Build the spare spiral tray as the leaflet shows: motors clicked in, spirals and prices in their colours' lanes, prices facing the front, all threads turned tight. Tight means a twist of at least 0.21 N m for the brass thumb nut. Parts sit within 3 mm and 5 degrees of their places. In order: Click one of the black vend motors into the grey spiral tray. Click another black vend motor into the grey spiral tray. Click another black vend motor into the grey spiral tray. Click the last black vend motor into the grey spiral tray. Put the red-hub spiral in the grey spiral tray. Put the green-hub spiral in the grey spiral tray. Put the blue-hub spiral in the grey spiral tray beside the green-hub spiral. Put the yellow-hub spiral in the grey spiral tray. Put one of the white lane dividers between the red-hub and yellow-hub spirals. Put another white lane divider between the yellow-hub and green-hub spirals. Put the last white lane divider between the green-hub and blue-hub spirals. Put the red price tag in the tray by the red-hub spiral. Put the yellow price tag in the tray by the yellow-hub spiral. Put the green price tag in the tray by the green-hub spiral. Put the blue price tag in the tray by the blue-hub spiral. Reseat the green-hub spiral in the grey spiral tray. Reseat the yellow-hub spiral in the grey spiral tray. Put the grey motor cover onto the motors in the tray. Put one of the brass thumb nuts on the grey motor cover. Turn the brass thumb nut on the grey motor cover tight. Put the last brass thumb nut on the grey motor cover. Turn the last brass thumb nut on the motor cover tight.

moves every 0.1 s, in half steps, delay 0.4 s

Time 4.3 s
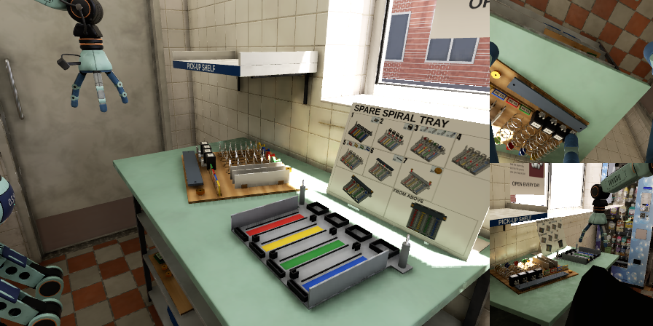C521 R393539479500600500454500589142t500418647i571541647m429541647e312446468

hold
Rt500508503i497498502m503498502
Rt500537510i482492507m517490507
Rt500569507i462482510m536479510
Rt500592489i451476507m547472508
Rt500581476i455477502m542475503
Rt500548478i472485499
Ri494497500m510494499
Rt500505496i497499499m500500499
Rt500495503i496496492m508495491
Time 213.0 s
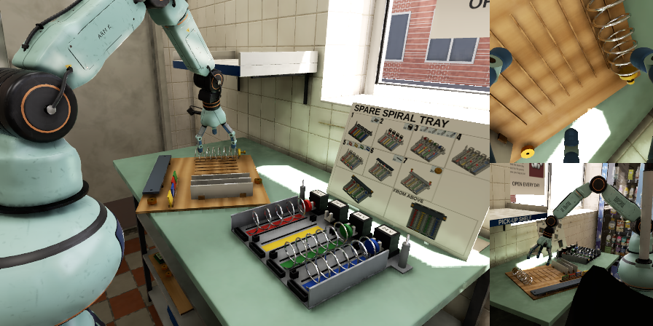C521 R470583530503595532578477558123t500430647i560535647m439535646e442466447

R476500555499504497500
R479502554499504497500
R485508550501504498500
R491512542501502498500
R498520528
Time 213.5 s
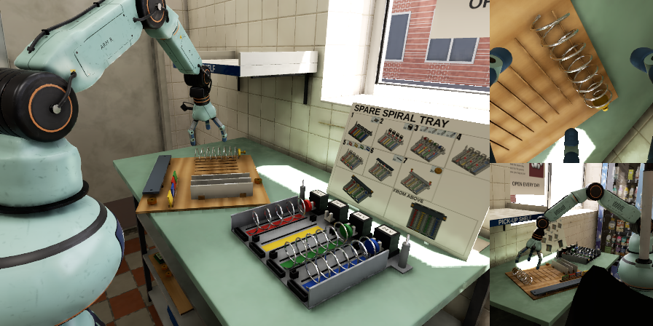C521 R461583548507595530580476555124t500430647i560535647m439535646e436476458

R499524515
R500516504
hold
hold
R500500500
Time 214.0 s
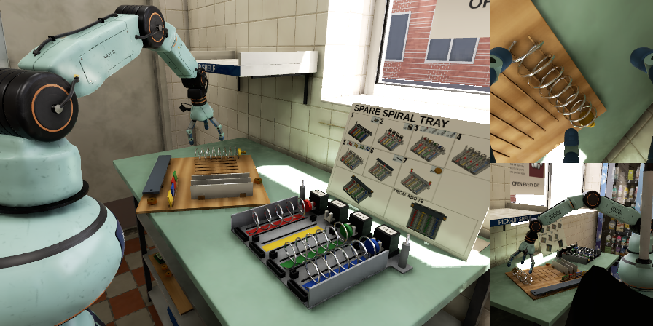C521 R458586559509595529581476553124t500430647i560535647m439535646e433487465

hold
R501504503
R500508504
R500512504
R500512504
R500512504
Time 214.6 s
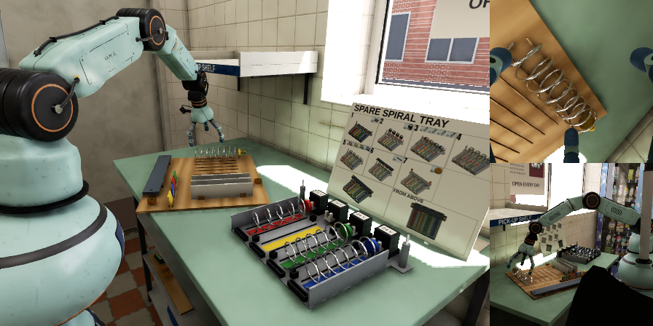C521 R458588560509595530581475553124t500430647i560535647m439535646e433489466

R501510503
R499510502
R499510502
R500512504
R500512504
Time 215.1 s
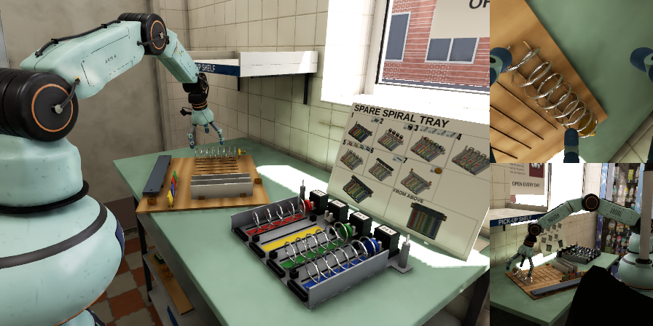C521 R458591561509595530581475553124t500430647i560535647m439535646e433492467

R500512504
R498510504
R499510502
R501512503
R501512503
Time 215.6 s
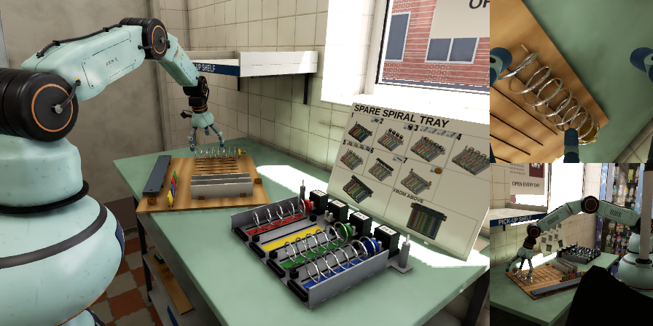C521 R458594562509595530581475553124t500430647i560535647m439535646e433495468

R499508502
R499504502
hold
hold
hold
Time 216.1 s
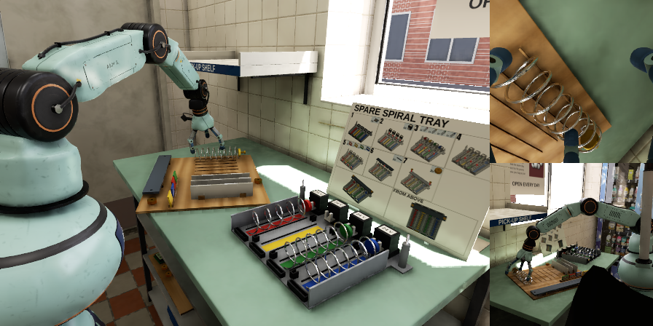C521 R458597562509595530581475553123t500430647i560535647m439535646e433497469

Rt500512502m511494502
hold
R500500500498500499500t500510501m510494501
Rt500506499m508495500
Rm508494500
Rm509493500
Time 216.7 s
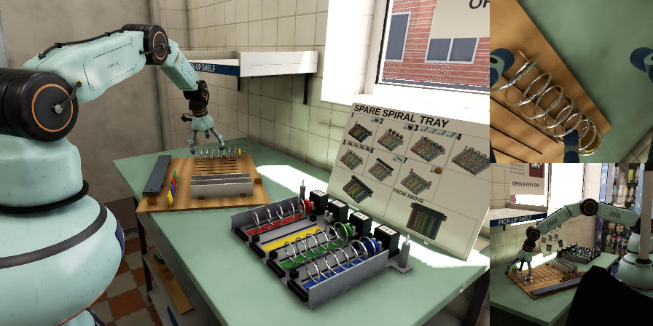C521 R458597563509595530581475553117t500435648i560535647m443533647e433498469

Rm510491500
Rm509492500
Rm508492500
Rt500505501m507492500
hold
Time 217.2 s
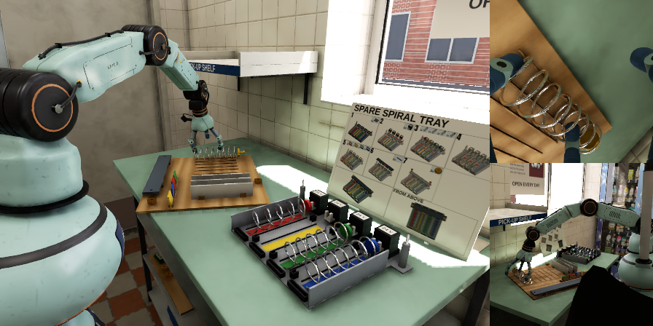C521 R458597563510595529581475554109t500441647i560535647m450531648e433498469

hold
R500484500
R498468499
R486456491
R476454480
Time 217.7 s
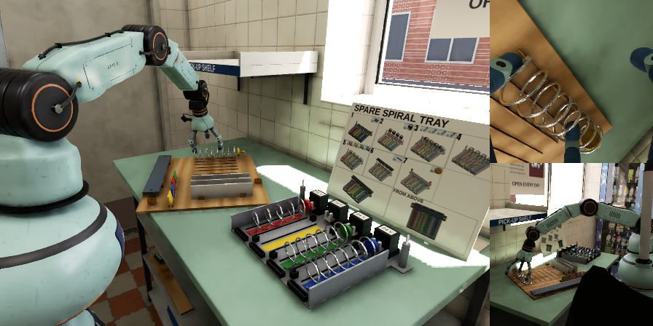C521 R458597563510595529581475554109t500440647i560535647m451530648e433498469

R474456461
R482464440500496500500
R500474425502494501500
R521482415502494501500
R534490410500494500500
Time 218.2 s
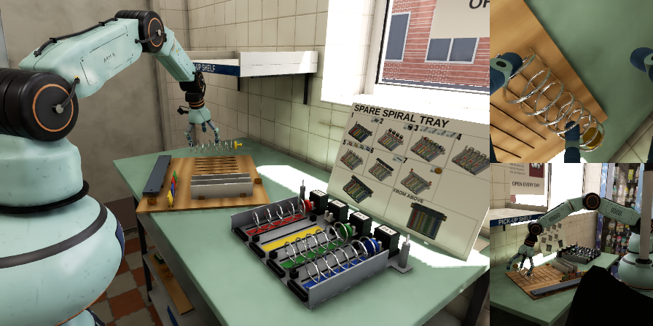C521 R454588560510595529581475553109t500440647i560535647m451530648e431490466

R541494411499492502500
R545496406499492502500
R548496403500492500500
R547496403502492501500
R547496403502492501500
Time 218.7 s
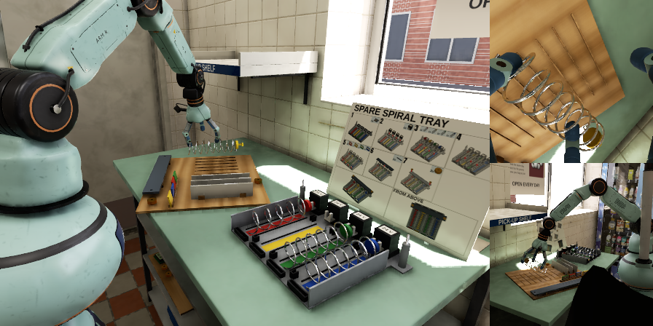C521 R458583538508595532578475557109t500440647i560535647m451530648e434470455

R549494402500492500500
R549494402500492500500
R547496401500490500500
R547496403502490501500
R547496403502492501500
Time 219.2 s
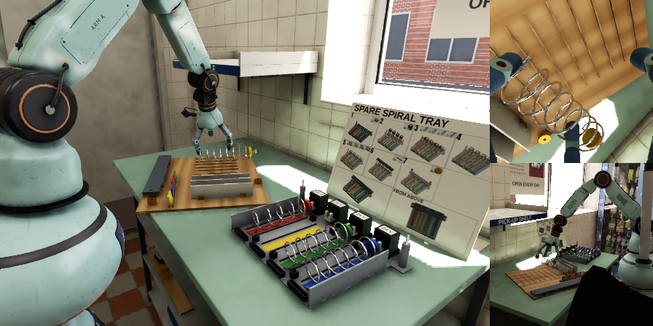C521 R471581512504594534574474562109t500440647i560535647m451530648e441458441

R547496401500492500500
R547496401500490500500
R547498401503490499500
R547496403503492499500
R545496402500492500500
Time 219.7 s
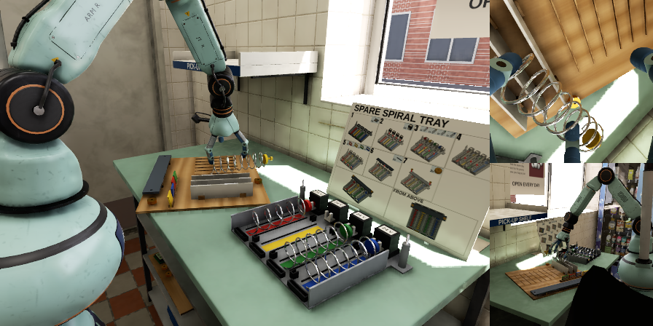C521 R484580486500593536569474567109t500440647i560535647m451530648e449452426

R547496403500492500500
R547496403502492501500
R547496403503492499500
R547498401501492498500
R547500403500492500500
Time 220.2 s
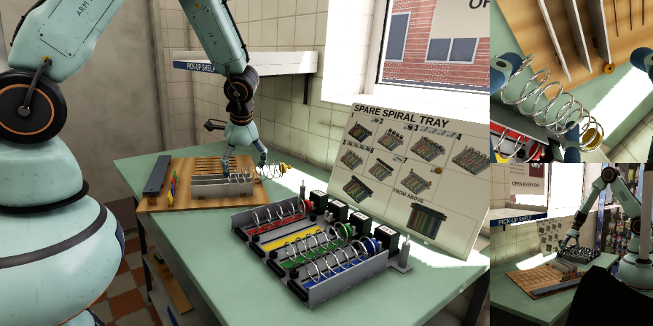C521 R497579459496592538564473572109t500440647i560535647m451530648e456449412

R546504404502492501500
R543514410503494499500
R540526417501494498500
R530536437500494500500
R521542457500496500500
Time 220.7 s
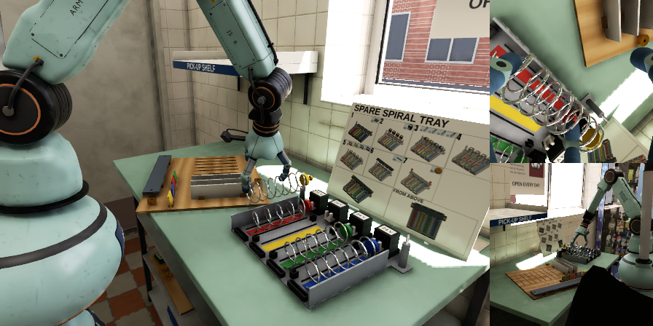C521 R510578433493591540558471576109t500440647i560535647m451530648e463450399

R513538477
R506530492
R501518498
hold
hold
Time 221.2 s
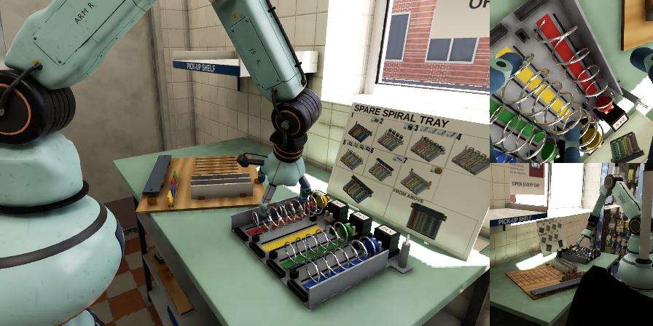C521 R518587416490591541554470578109t500440647i560535647m451530648e473458389

hold
R500500500503502499500
R503502499505502503500
R504504500509504504500
R504504500509504504500
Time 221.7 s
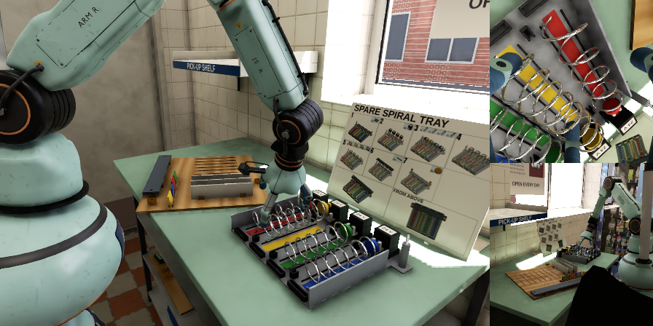C521 R518590415491591541555470578109t500440647i560535647m451530648e476461389

R505504498507504503500
R503504499505504503500
R500502500504502502500
R500498500502500501500
hold
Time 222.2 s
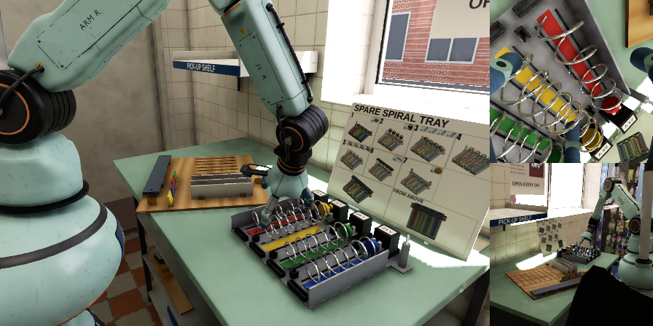C521 R519591415489588547558467575109t500440647i560535647m451530648e478463387

hold
R500500500
R502502501498500499500
R501504503496498498500
R501506503496498498500
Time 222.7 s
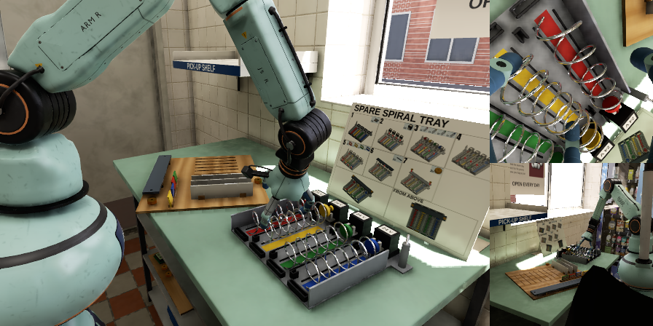C521 R519591415488587549559467573109t500440647i560535647m451530648e479464386

R502508501
R502510501
R502512501
R500512500
R500512500
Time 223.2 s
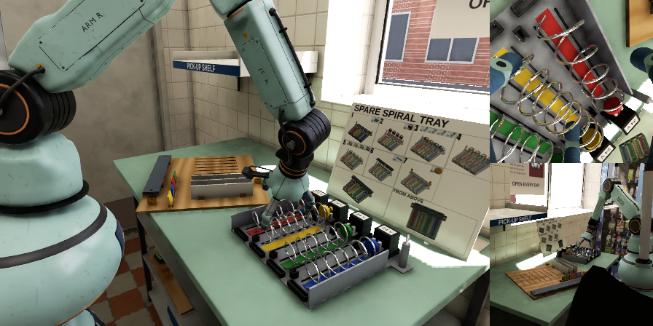C521 R520592416488588547558468575109t500440647i560535647m451530648e479464387

R502510501
R502508501
hold
hold
hold
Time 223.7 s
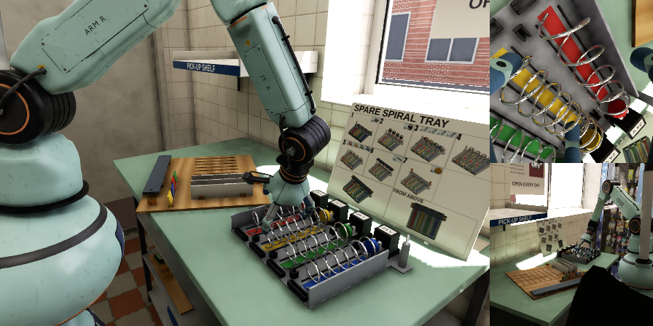C521 R520596416488588547558468575109t500440647i560535647m451530648e481467387

hold
R500498500502500501500
R501498498504500502500
R501498498504500502500
R501498498504500502500
R501498498504500502500
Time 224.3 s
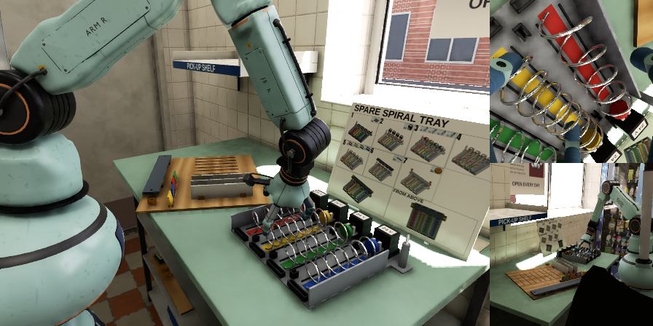C521 R520596416488588547558468575109t500440647i560535647m451530648e482468387

R500500500504500502500
hold
hold
hold
hold
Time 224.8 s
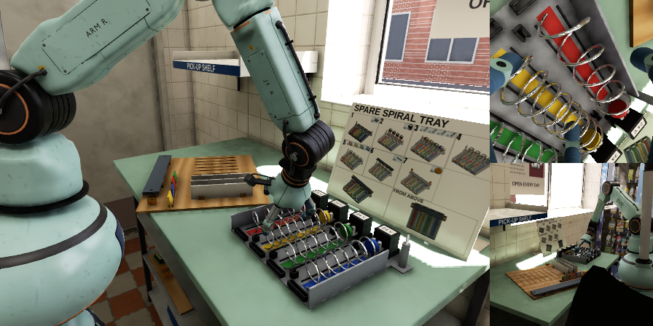C521 R520596416486586550559467573109t500440647i560535647m451530648e482469386

R501498498502500501500
R502498496505500503500
R502498496505500503500
R501498498504500502500
R501498498505500503500
hold
R501500498504500502500
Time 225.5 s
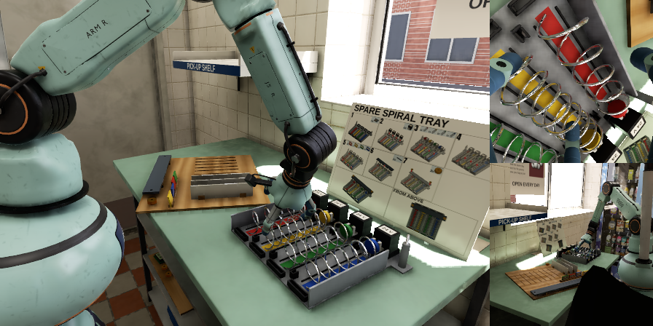C521 R520596416486585551560466573109t500440647i560535647m451530648e483470385

R500500500504500502500
hold
hold
Rt500496501m495503500
Rt500497501m493504500
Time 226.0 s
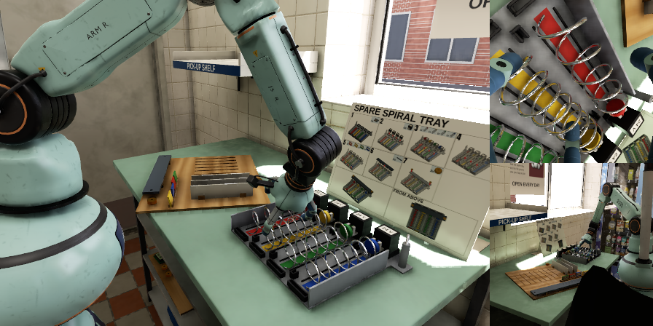C521 R521596415483582555561465571109t500440647i560535647m451530648e484471384

Rm492505499
Rt500498501
Rt500495500m501500500
Rt500494500m503498501
Rt500493499
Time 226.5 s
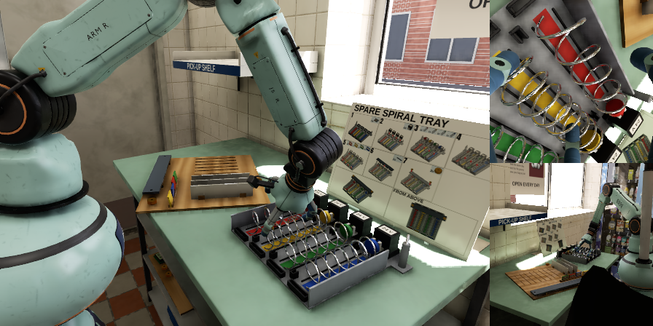C521 R521596415483581555561464571115t500437648i560535647m446533648e484471384

Rt500493499m502498500
Rm500499499
Rt500497499m499499499
hold
hold
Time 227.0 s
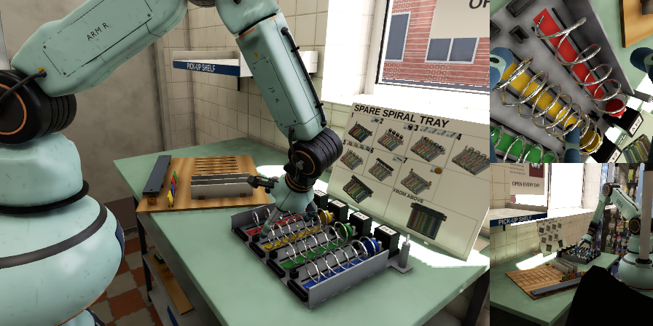C521 R521596415483581555561464571120t500429648i560535647m446533648e484471384

hold
R505494494
R510484489
R512474484
R511470481
R509474482
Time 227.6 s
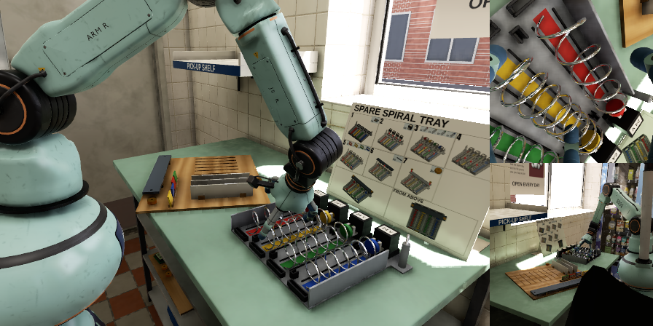C521 R521596415483581555561464571122t500425647i560535647m445532647e484471384

R506478487
hold
R501496498
hold
hold
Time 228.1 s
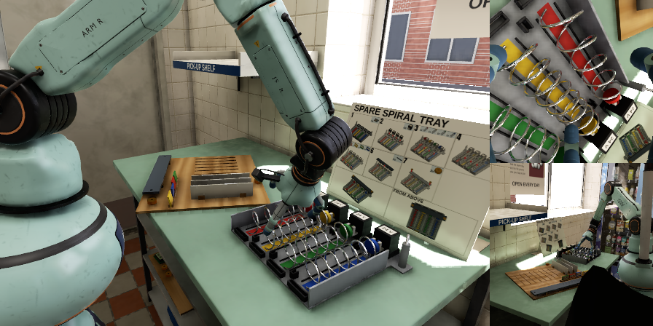C521 R523590411483581555561464571122t500425647i560535647m445532647e482468381

R497490505499498497500t500508500i495497500m504497500
R492478516497496496500t500515500i490494500m509494500
R482478533493490492500t500514500i490494500m509494500
R472486549488486488500t500510500i490494500m510495500
R464494561485482484500t500506500i490494500m510495500
R461502568484478483500t500505500i490494500m510495500
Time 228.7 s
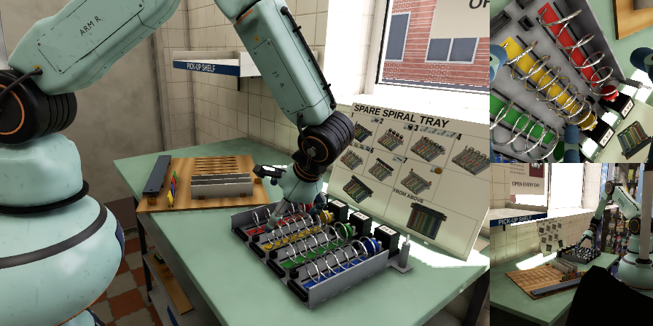C521 R524587411483582555560464571120t500427647i560534647m446531647e481467381

R454506578482474482500t500507500i490494500m510494500
R450508587478472481500t500509500i490494500m511494500
R446506594476470480500t500509500i489494500m511494500
R445506596476468482500t500510500i489494500m511493500
R443508595476466484500t500512500i489494500m511493500
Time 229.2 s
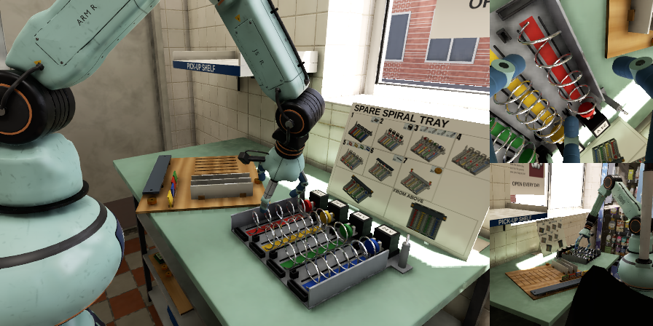C521 R517584422486588546547465581089t500443647i546526647m459524647e473458392

R447508592476468486500t500512500i489494500m511494500
R452508581478472490500t500513500i489494500m506497500
R458510573480474491500t500513500i494496500m504498500
R464516561483478494500t500513499i495497499m502499499
R471522551487482496500t500505498i493496497m507496497
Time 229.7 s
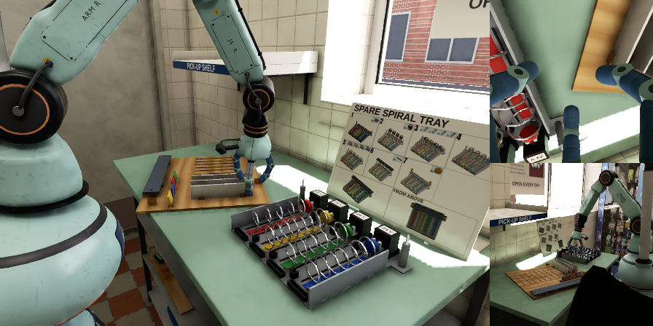C521 R502587447494598521513480597054t500457647i529517647m475514647e462454412

R483524532492490498500t500518491i475486485m524486485
R490524515496494498500t500505499i495497498m506497498
R496514505t500517493i483490489m517490488
Rt500494505i510507507m488508507
R500500500t500495504m489507506
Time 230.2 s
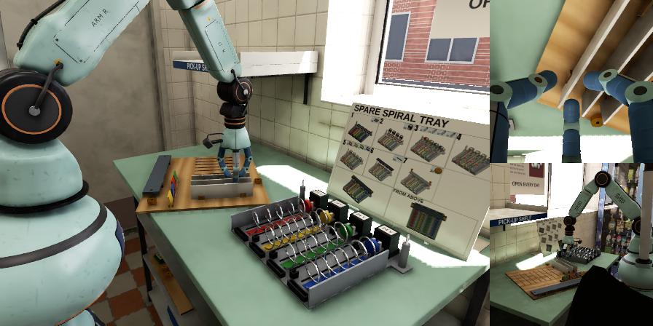C521 R491591465499600502490498599027t500476646i519511646m483510646e455457428

hold
Rt500496501i505503502m495503502
Rt500498500i503502500m497502500
Ri502501500m498501500
hold
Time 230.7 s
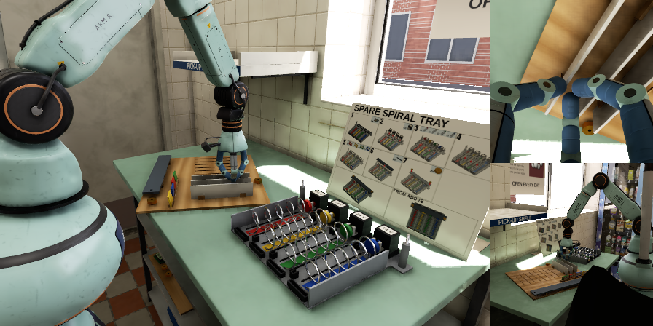C521 R489594467500600500487500599013t500483645i512506644m489506644e456460430

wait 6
R500504500
R498508499
R497510501497500501500
R497510501
R497510501
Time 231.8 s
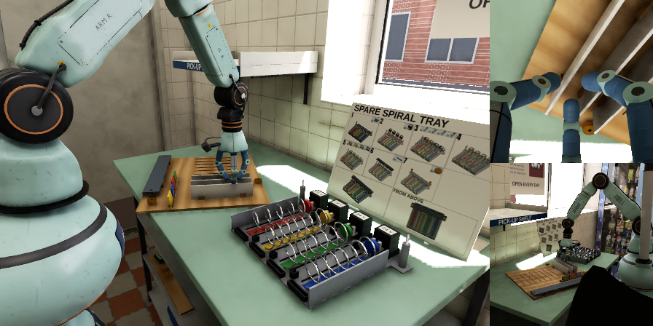C521 R489594467500600500487500599025t500479646i518510646m482510646e456460430

R498512499
R500512500
R500512500
R500510500
hold
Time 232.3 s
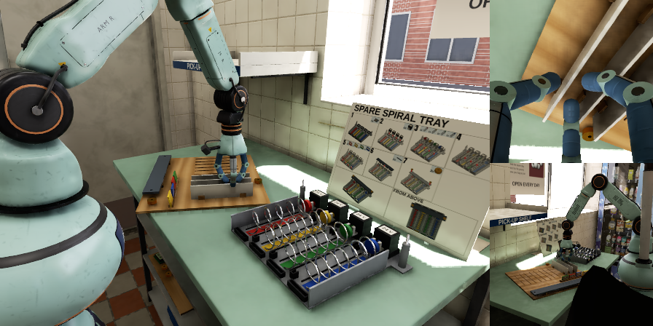C521 R489596467500600499487501599025t500479646i518510646m482510646e456461432

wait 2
Rt500509501i494497501m506497501
hold
Rt500510500i494496500m506496500
Rt500511497i495497499m505497499
Ri497498499m503498499
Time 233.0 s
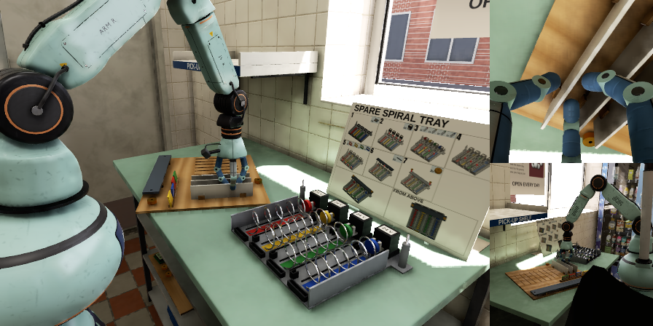C521 R489599467500600499487501599025t500479646i518510646m482510646e457463433

Rt500511496i497498499m503498499
Rt500514493i496496498m504496498
Rt500516492i494493497m505494497
Rt500516491i493490496m506491496
Rt500516490i494488495m506487495
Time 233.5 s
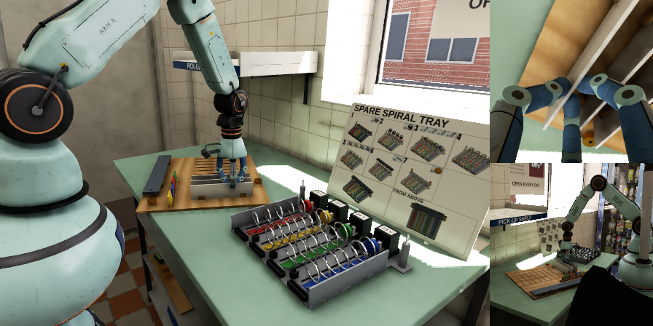C521 R489599467500600499487501599009t500491646i512508647m488508647e457463433

Ri494485494m506485494
hold
R500498500
R500486500
R503468499
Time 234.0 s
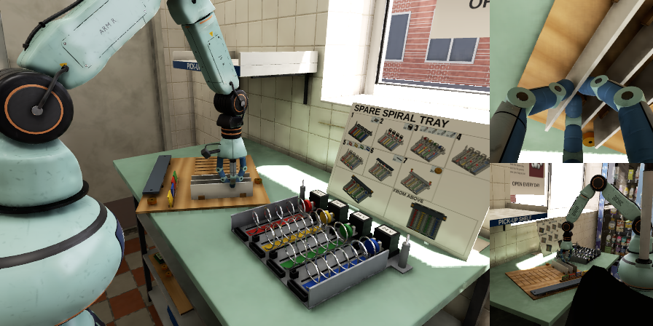C521 R489599467500600499487501599006t500495646i511509648m489509647e457463433

R509452491500498500500
R518444480500494500500
R537448464500490500500
R553456450500486500500
R564466440500484500500
